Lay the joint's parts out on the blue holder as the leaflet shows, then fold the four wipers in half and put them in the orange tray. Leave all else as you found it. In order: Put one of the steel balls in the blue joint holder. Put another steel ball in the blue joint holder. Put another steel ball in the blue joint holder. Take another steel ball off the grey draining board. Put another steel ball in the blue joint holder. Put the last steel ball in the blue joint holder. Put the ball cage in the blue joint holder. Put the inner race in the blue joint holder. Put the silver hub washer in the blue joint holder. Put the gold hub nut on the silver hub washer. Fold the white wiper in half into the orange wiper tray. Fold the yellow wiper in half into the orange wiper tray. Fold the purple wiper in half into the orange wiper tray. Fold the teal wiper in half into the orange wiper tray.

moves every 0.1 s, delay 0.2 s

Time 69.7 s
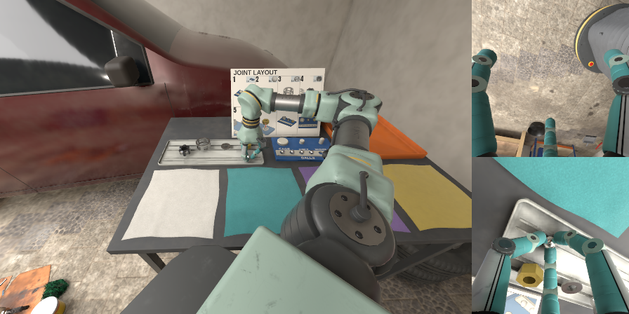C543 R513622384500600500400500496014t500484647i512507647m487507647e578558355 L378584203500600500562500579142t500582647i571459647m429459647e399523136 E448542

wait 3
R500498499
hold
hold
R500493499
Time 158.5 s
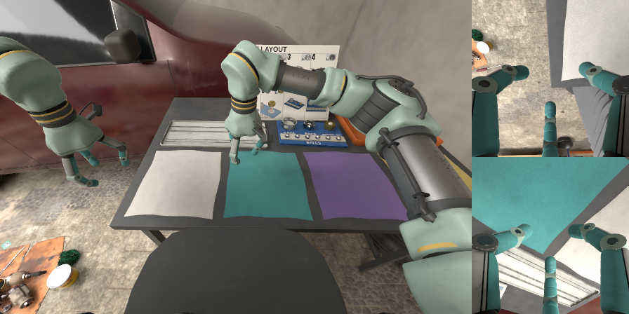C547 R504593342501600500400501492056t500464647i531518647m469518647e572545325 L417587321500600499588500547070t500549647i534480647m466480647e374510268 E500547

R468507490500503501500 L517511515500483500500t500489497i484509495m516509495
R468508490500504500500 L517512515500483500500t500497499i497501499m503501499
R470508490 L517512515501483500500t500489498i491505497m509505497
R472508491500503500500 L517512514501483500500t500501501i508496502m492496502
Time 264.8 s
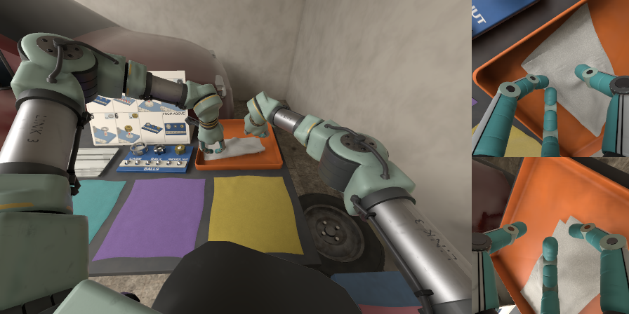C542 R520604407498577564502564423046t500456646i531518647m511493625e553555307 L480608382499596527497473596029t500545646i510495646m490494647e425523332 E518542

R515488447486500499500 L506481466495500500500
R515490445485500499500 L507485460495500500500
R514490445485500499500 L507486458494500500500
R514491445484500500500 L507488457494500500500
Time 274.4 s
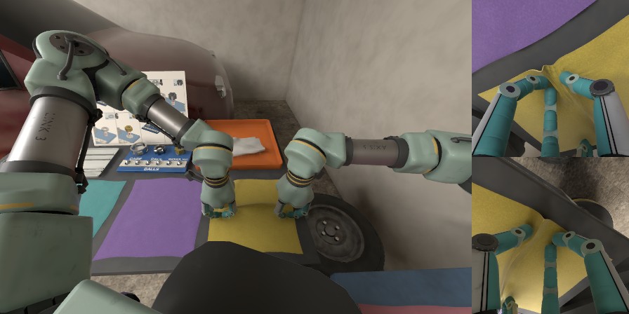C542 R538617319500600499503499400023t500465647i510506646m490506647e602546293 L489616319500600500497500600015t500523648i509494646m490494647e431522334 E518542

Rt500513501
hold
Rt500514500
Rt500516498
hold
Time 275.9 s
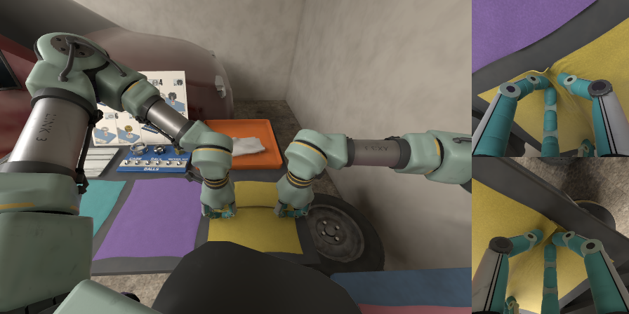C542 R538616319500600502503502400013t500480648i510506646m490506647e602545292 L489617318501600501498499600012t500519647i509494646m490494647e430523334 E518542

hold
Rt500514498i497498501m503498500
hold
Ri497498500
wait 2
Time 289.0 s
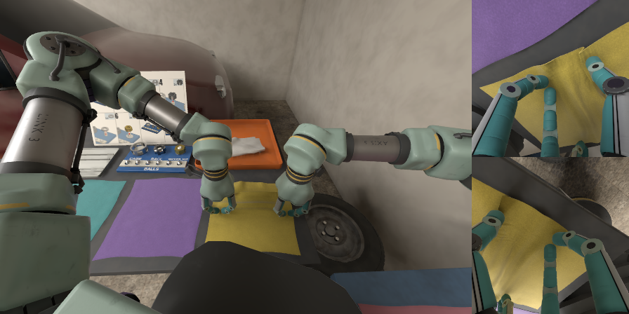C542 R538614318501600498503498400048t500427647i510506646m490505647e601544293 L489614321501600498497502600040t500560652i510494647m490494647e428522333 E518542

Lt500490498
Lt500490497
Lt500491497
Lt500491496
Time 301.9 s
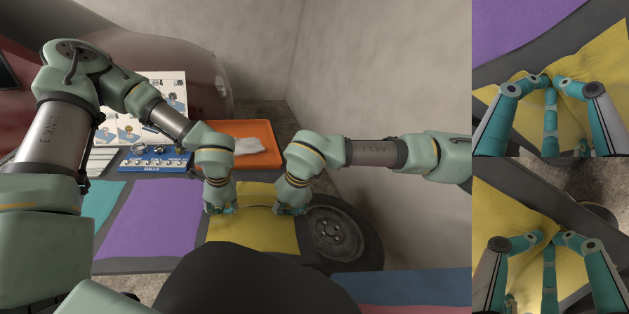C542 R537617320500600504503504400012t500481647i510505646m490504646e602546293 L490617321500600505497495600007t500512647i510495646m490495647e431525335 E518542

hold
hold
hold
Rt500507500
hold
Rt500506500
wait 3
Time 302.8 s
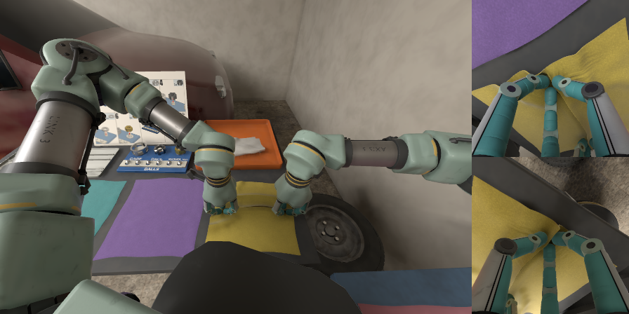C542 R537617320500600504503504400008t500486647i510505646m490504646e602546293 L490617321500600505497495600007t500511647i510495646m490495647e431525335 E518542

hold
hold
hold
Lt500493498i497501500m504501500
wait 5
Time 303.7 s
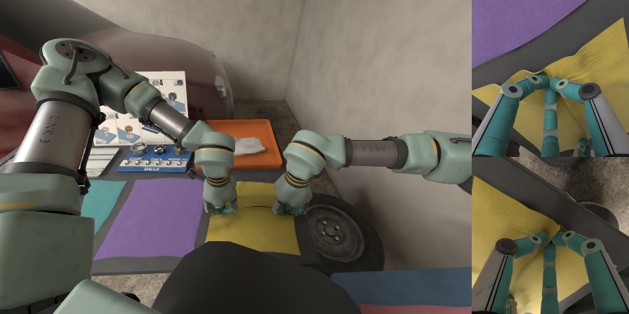C542 R537617320500600504503504400008t500487647i510505646m490504646e602546293 L491617322501600505497495600002t500507646i508496647m491495647e431525335 E518542

hold
hold
hold
Rt500508497i497499500m503500500
hold
Rt500507498
Ri497499500
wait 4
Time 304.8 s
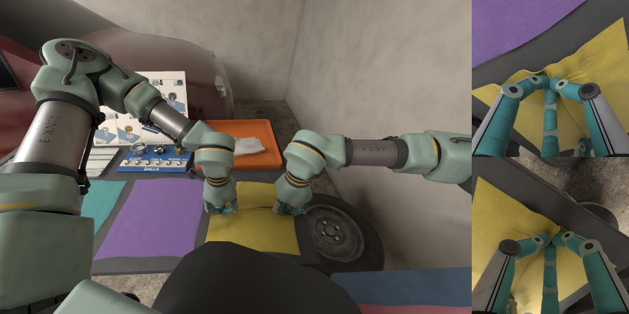C542 R538617320500600504503504400005t500490647i509505647m491505647e602545293 L491617322501600505497495600002t500507646i508496647m491495647e430525335 E518542

hold
R500500498 L499500499
R500499498 L499498499
R500497498 L499496499
R500495498 L499494498
R500492498 L500492498
R500490499 L501491498
R500488499 L501489499
R500488499 L501488499
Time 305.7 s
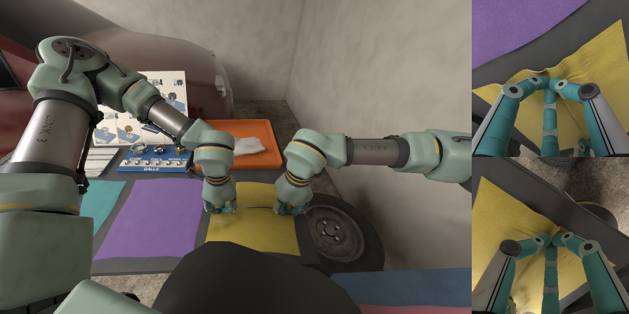C542 R538616320500600504503504400004t500491647i508506647m492506647e602545293 L490616321500600505497495600001t500506646i508495647m492495647e430524334 E518542

R500491499 L500490499
R500494499
hold
hold
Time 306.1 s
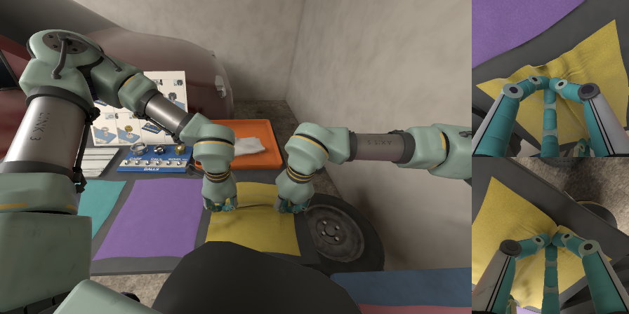C542 R537612320500600504503504400004t500491647i508506647m492506647e602542292 L490612321501600505497495600001t500506646i508495647m492495647e429521333 E518542

hold
hold
Lt500511501i502499500m498499500
Lt500509498m498499499
Lt500510499
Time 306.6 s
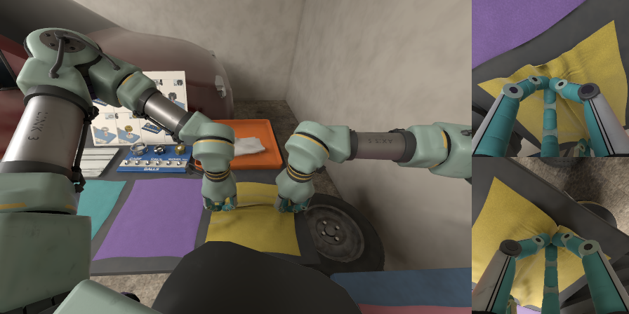C542 R537612320500600504503504400004t500491647i508506647m492506647e602542292 L490612321500600505497495600001t500506646i508495647m492495647e429521333 E518542

Lt500514501
Lt500517502m499500500
Lt500518502
Lt500518500
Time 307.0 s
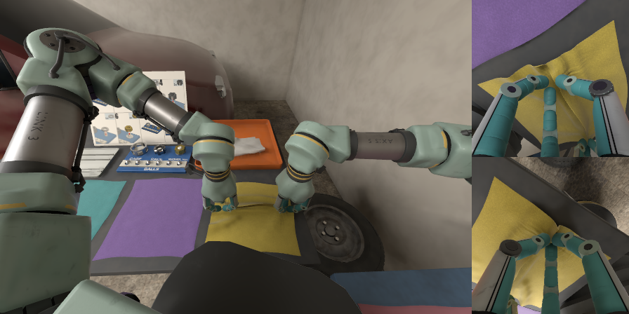C542 R537612320500600504503504400004t500491647i508506647m492506647e602542292 L490612321500600505497495600010t500516645i509494647m491494646e429521333 E518542

Lt500514500
hold
hold
hold
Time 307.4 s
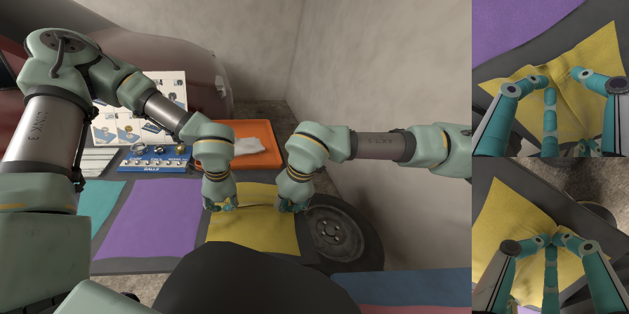C542 R537612320500600504503504400004t500491647i508506647m492506647e602542292 L490612321500600505497495600027t500541647i510494647m490494646e429521333 E518542

hold
L503503497497500501500
L506507494494500501500
L506511495
L503511496e503514506
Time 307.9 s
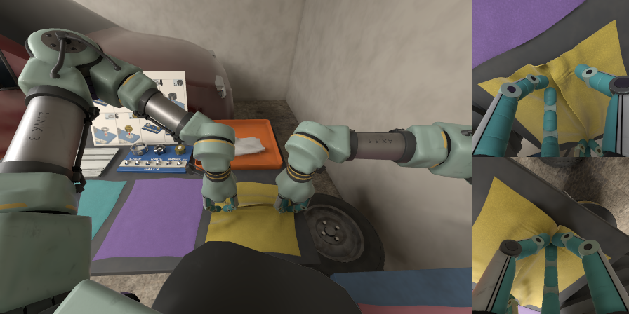C542 R537612320500600504503504400004t500491647i508506647m492506647e602542292 L490612321500600505497495600029t500545647i510494647m490494646e430521333 E518542

L500509498e500511504
L499507499500500499500e499507502
Le499503501
hold
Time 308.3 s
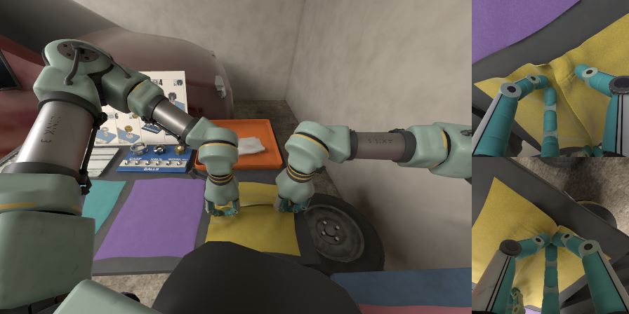C542 R537612320500600504503504400004t500491647i508506647m492506647e602542292 L491616320500600500497500600029t500545647i510494647m490494646e431525335 E518542

Li501500500
L500500499
hold
hold
hold
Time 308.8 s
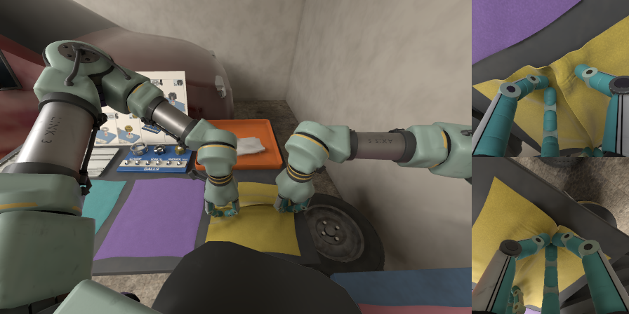C542 R537612320500600504503504400004t500491647i508506647m492506647e602542292 L491617320500600500497500600029t500545647i509494646m490494646e431525335 E518542

Lt500483500
hold
Lt500483499
Lt500489499
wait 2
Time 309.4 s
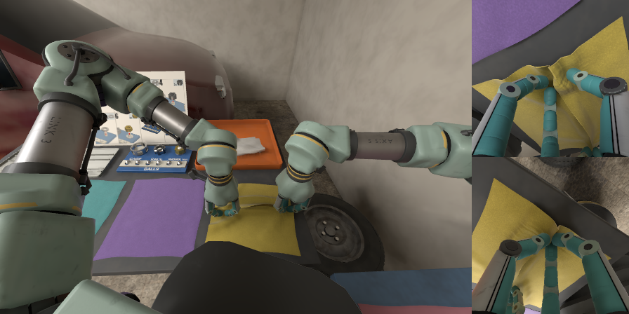C542 R537612320500600504503504400004t500491647i508506647m492506647e602542292 L491617320500600500497500600020t500531647i510494647m490494646e431525335 E518542

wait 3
Lt500488500i499501500m501501500
hold
Lt500487499
Lt500484496
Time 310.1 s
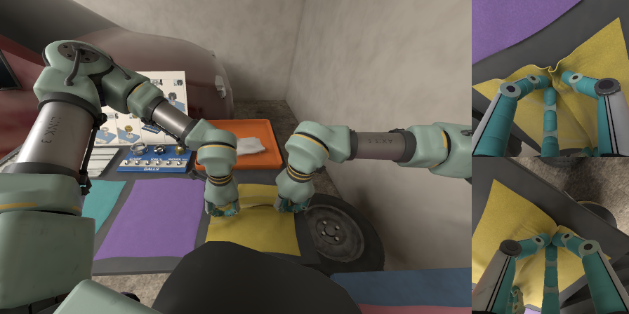C542 R537612320500600504503504400004t500491647i508506647m492506647e602542292 L491617320500600500497500600016t500526647i510495646m490494646e431525335 E518542

Lt500487497
hold
hold
hold
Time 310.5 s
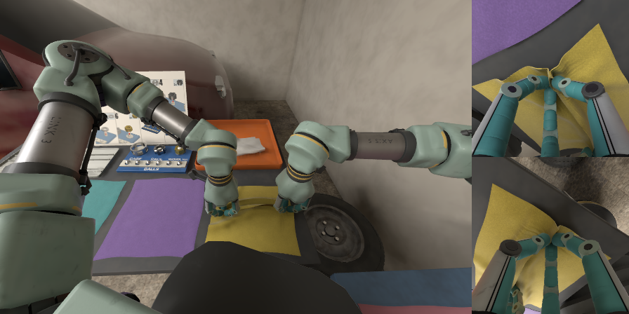C542 R537612320500600504503504400004t500491647i508506647m492506647e602542292 L491617320500600500497500600005t500511646i509496646m491495646e431525335 E518542

hold
R501498499 L500499498i500501500
R501497499 L500497498
R501496499 L501494498
R500496499 L501490498
R500496499 L501486498
R500495500 L501483499e498492496
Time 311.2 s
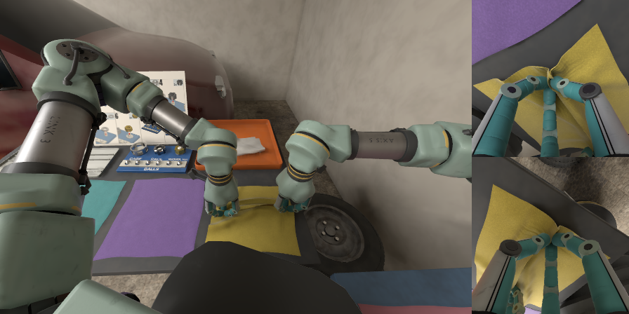C542 R538611320500600504503504400004t500491647i508506647m492506647e602542292 L491616320500600500497500600005t500509647i508494647m491493647e431525335 E518542

R500489500 L501480499e497490495
R500483500 L501478499e497490495
R500478500 L501476499e496488494
R500476500 L500475499500500501500e496488494
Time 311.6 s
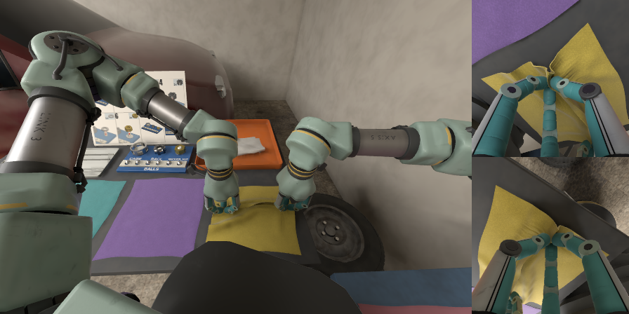C542 R538609320500600504503504400004t500491647i508506647m492506647e602541292 L492611320500600500497500600005t500509647i508494647m491493647e430522333 E518542

R501476500 L500476499
R501478500 L500477499
R500480500 L500480499
R500483500 L500483499
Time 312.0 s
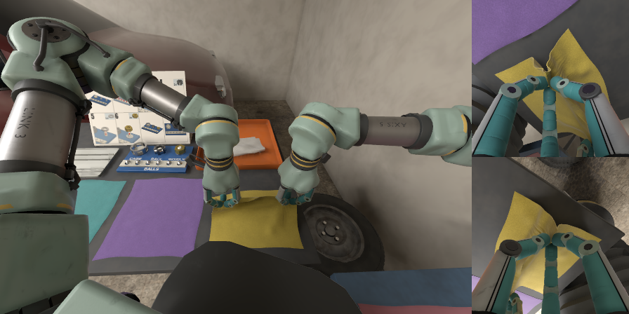C542 R538602321500600504503504400004t500491647i508506647m492506647e602536291 L492603320500600500497500600005t500509647i508493647m491493647e428518331 E518542

hold
R500494499 L501494498
hold
hold
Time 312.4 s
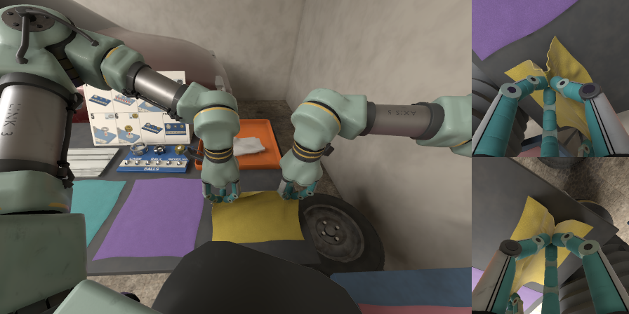C542 R538597321500600504503504400004t500491647i508506647m492506647e601532290 L492598320500600500497500600005t500509647i508493647m491493647e427514329 E518542

L500499499
hold
R500497499 L500497499
R500493499 L500493500501500500500
R500488500 L500488500
R500483501 L500483501502500500500
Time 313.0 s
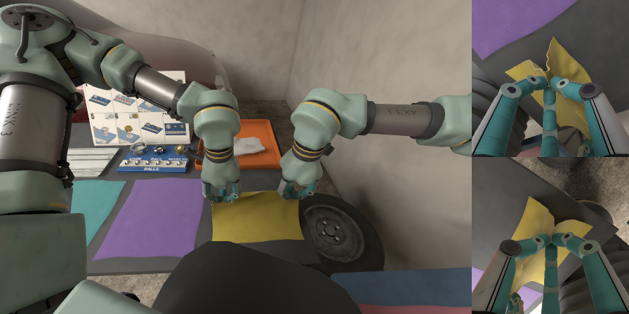C542 R538597321500600504503504400004t500491647i508506647m492506647e601532290 L492598320499600500497500600005t500509647i508493647m491493647e427514329 E518542

R500477502501500501500 L500477501502500500500
R500472503 L500472502502500500500
R500469505 L500468505503500499500e493486490
R499467508 L499465507503500500500e492486489
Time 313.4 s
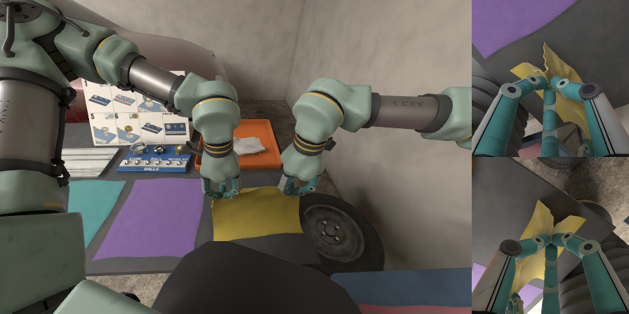C542 R538593322500600504503504400004t500491647i508506647m492506647e601529290 L492594320499600501497499600005t500509647i508493647m491493647e426511327 E518542

R498467513502500500500 L498466512505500500500
R497470519506500500500 L496469517507500500500
R495474524509500500500 L495473523509500500500
R494478529511500500500 L494477529510500500500
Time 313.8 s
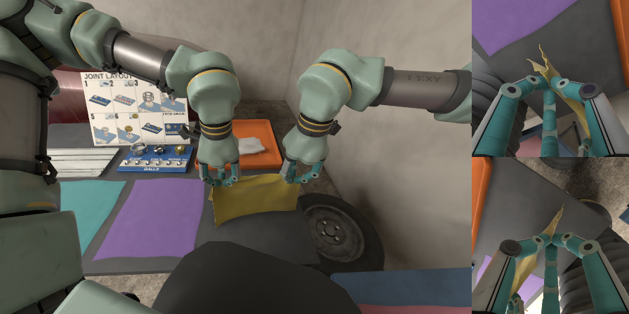C542 R537583324500600505503505400004t500491647i508506647m492506647e599523288 L491584322500600504497496600005t500509647i508493647m491493647e424505323 E518542

R493481533512500501500 L493481533511500501500
R493484536512500501500 L493483536512500501500
R492486537512500501500 L492485537512500501500e496497496
R493487538512500500500 L492485538513500501500
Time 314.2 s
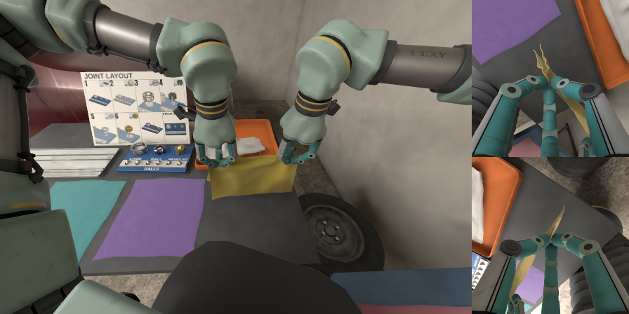C542 R536574334499599516503516401004t500491647i508506647m492506647e596518288 L490575333500599515497485599005t500509647i508493647m491493647e421501319 E518542

R493488538513500500500 L492488538513500501500
R493490538513500500500 L493490538513500501500
R494493538512500501500 L494492539512500500500
R495496539512500501500 L495495540512500500500
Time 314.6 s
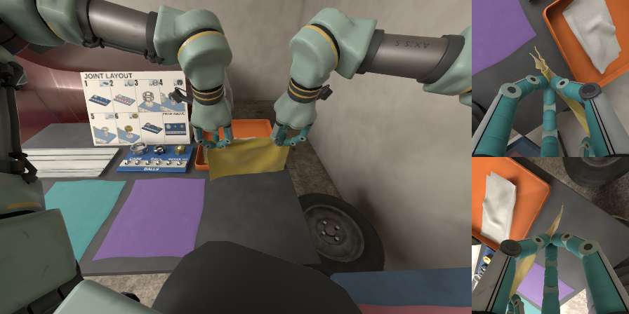C542 R533570348499596529503529404004t500491647i508506647m492506647e591518290 L487570346499596529497471596005t500509647i508493647m491493647e420499317 E518542

R496498540512500501500 L495497541512500500500
R496499540512500500500 L496499540512500501500e502509508
R496499540512500500500 L496500540512500501500
R496500540512500500500 L496500540512500501500
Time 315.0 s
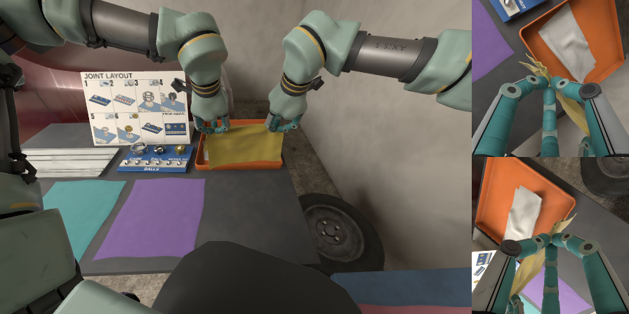C542 R531569362498591542502542409004t500491647i508506647m492506647e587520293 L485569360499591542497458591005t500509647i508493647m491493647e419500317 E518542

R496500540512500501500 L496500540512500500500
R496501540512500501500 L496500540512500500500
R496501540512500501500 L496501540512500500500
R496501540512500500500 L496501541512500501500
